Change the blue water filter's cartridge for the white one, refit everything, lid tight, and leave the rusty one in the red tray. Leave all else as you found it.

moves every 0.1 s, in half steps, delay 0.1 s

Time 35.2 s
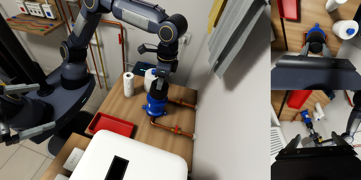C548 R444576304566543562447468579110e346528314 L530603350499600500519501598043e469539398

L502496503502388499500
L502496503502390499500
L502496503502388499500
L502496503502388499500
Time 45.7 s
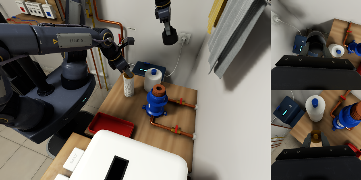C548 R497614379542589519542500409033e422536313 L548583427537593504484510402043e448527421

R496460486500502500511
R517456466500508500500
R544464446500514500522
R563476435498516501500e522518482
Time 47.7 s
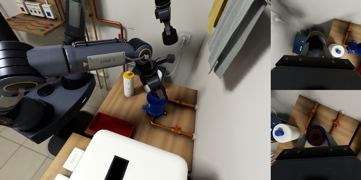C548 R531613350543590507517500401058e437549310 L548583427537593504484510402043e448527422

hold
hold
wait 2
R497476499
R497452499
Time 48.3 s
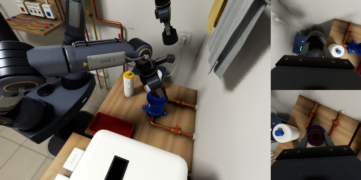C548 R531613350543590507517500401053e437549310 L548583427537593504484510402043e448527422

R497426499
R497410499
R496404500
R496402500
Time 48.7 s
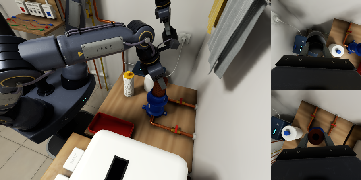C548 R531597350543590507517500401053e435547312 L548583427537593504484510402043e448527422

R492408495
R482416490
R453450473502504499500
R422490459500508500500e430454440
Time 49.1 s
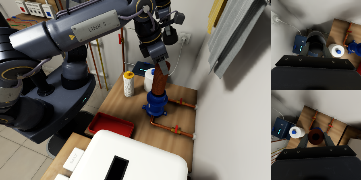C548 R529579349543590507517500401053e434545316 L548584427537593503484510402043e448527422

R407514450500510500500
R408524451500510500500
R407528450500510500500
R407528450500510500500
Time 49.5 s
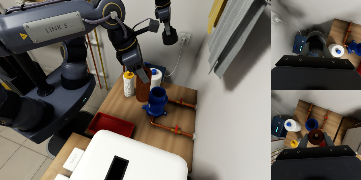C548 R510582339544590504509500400053e416535303 L548583427537593504484510402043e448527421

R408526451501508502500
R408528451499508503500
R413534455498510501500
R420544458500510500500
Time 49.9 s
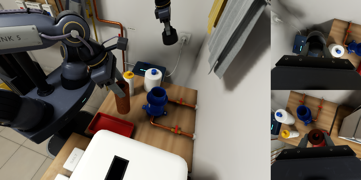C548 R491589328544590501503500400053e396529297 L548583427537593503484510402043e448527421

R437562467
R454576475501504502500
R475568487
R491546496
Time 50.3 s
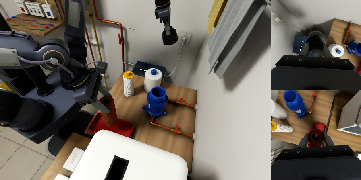C548 R479603322544590500498501400053e383527295 L548583427537593504484510402043e448527421

R496522500
hold
R497498499
hold
hold
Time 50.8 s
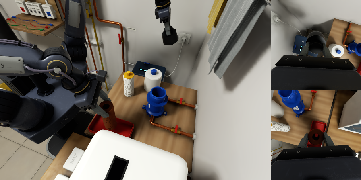C548 R479608322544590500498501400053e385527295 L548583427537593504484510402043e448527421

hold
R498498501
R499498503
hold
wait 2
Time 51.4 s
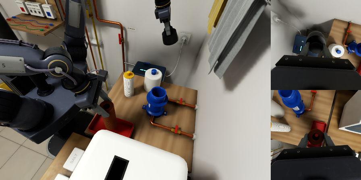C548 R479608322544590500498501400053e385527295 L548583427537593504484510402043e448527421

R497516499498498501500
R497536499
R497548499
R496548500
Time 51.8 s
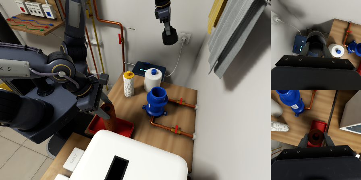C548 R479613322543590499499500400053e387528295 L548583427537593504484510402043e448527421

R496536500
R497520499
R497508499
hold
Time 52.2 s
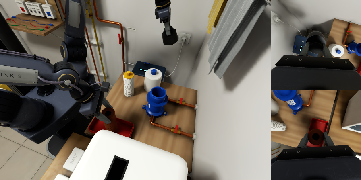C548 R479620322543590499499500400053e391528295 L548583427537593504484510402043e448527421

R497498499
hold
R497498499500500500517
hold
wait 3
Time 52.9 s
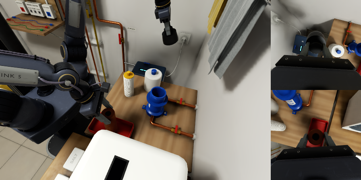C548 R479620322543590499499500400064e391528295 L548583427537593504484510402043e448527421

hold
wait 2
R493480500500496500500
R487458506500490500500
R488440526500484500500
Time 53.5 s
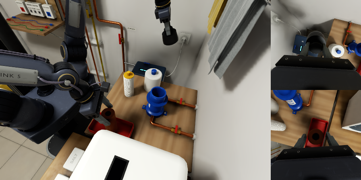C548 R479618322543590500500500400070e390528295 L548583427537593504484510402043e448527421

R495436553501480497503
R508454577501478497500
R518480593500478500500
R525496600500480500500
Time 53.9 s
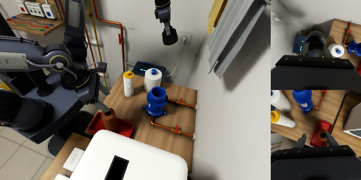C548 R478607332544590506514500401073e387527295 L548583427537593504484510402043e448527421

R527500599501482497500
R527500603501480497500e571512524
R525498600502480499503
R524498596502482499500
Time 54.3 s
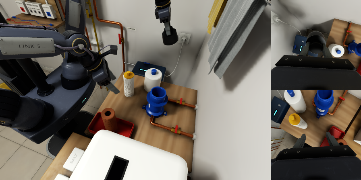C548 R484606354543590512528499404073e401529300 L548583427537593504484510402043e448527421

R524498591501482497500
R517500572501486497500
R510498546502492499500
R504498521502496499500
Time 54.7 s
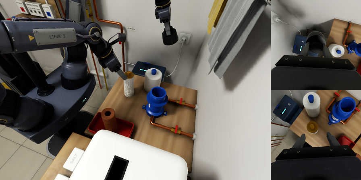C548 R490607373541589518540499408076e413532308 L548583427537593504484510402043e448527421

hold
hold
hold
hold
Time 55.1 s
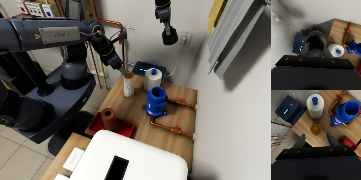C548 R490606376541589519542500409076e415533309 L548583427537593504484510402043e448527421

hold
R496498498
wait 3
R507518503500500500497
R517540508500500500494
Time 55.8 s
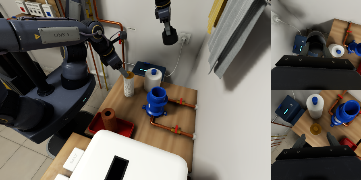C548 R491607376542589519542500409076e415533309 L548583427537593504484510402043e448527421

R524554511
R524552511501500497490
R517542508
R511530507
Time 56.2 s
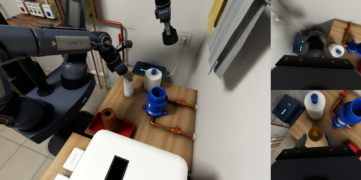C548 R496618378542589519541500409066e422536313 L548583427537593504484510402043e448527421

R504514502500500500500
R500502500
hold
R497498499500500500474
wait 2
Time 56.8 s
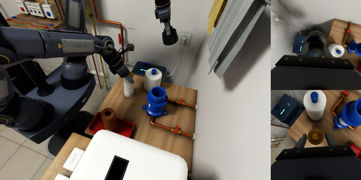C548 R497621379542589519541500409066e424537314 L548583427537593504484510402043e448527421

hold
hold
hold
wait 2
R497476499500502500500
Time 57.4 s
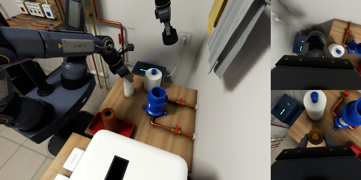C548 R497621379542589519541500409053e424537314 L548583427537593504484510402043e448527421

R499450498500504500500
R499420498500506500500
R500404496500508500500e478488490
R505394492502510499500
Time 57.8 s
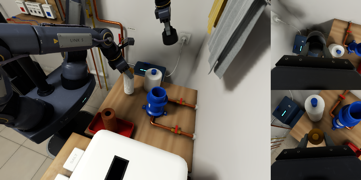C548 R497612379542589518539500408053e421536314 L548583427537593504484510402043e448527421

R514396484500512500500
R528402473500512500500
R542412462500512500500
R558430450499512498500
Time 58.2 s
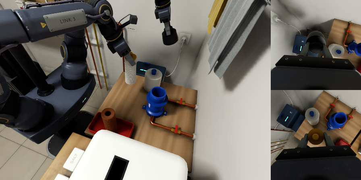C548 R501590376543589514532500405053e418534313 L548583427537593504484510402043e448527421

R567446441501512497500
R574466437502510499500
R576478433500510500500
R578486432499510498500
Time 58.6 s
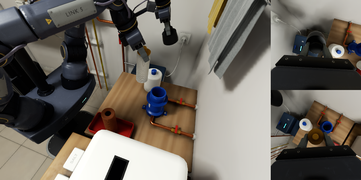C548 R515578364544589511524500403053e424537314 L548583427537593504484510402043e448527421

R572492438499510498500
R546508457
R525520475
R506514491501502497500
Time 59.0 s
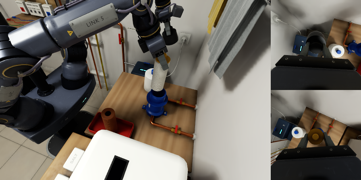C548 R530578351544589508517500402053e434545317 L548583427537593504484510402043e448527422

hold
R496498500
hold
R497500499
R497516499
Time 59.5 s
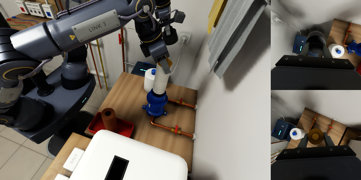C548 R531580350545589508517500401053e434545316 L548583427537593503484510402043e448527422

R497534499
R496550498e503506479
R496560498
R496568498
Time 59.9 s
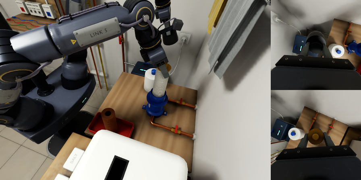C548 R531587350545589508517500401053e434545313 L548583427537593503484510402043e448527422

R497566499
R497568499
R497566499
R496558498
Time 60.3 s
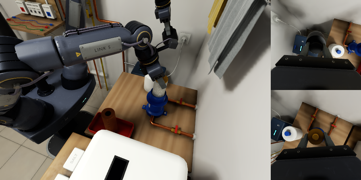C548 R532601350545589508517500401053e435547310 L548583427537593504484510402043e448527422

R494544499
R496530500
R497518499
R497508499
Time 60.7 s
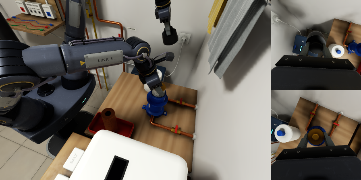C548 R531612350545589508517500401053e436548309 L548583427537593504484510402043e448527422

R496502498
hold
hold
R497498499500500500517
hold
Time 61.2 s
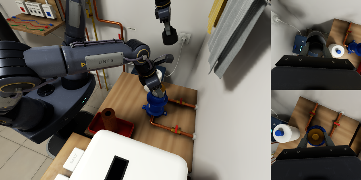C548 R531613350545589508517500401053e436548309 L548583427537593504484510402043e448527422

hold
hold
hold
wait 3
R489476497 L491498475501504502500
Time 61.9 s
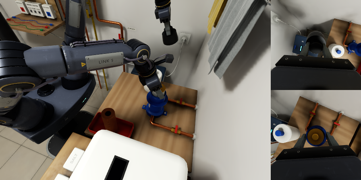C548 R531613350545589508517500401070e436548309 L548583427537593504484510402043e448527422

R478452490 L484498448501508506500
R451440471500506500500 L478498419502512511500
R432448451501514502500 L475498403501514513500
R419464438501520502500 L474498394502516515500
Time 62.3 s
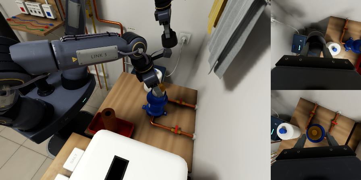C548 R526605348545589507515500401070e430544307 L546584417533594502478510403043e448527419

R412478430499522503503 L474500391502516515500
R409486427499522503500 L474500394501516516500
R408486425502524503504e414468464 L472500390501516516500
R408486425502524503500 L472500390501516513500
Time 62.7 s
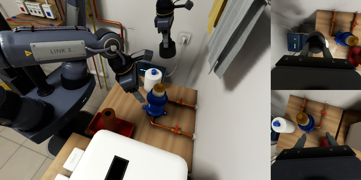C548 R509600334545589500500500400070e412534300 L541584395522598501466508406043e450528410

R408488425499524503500 L474500391501518513500
R409488427499522503500 L474500394501518516500
R411488429500522504500 L475500395501516516500
R413488429500524504500 L476500397500516514500
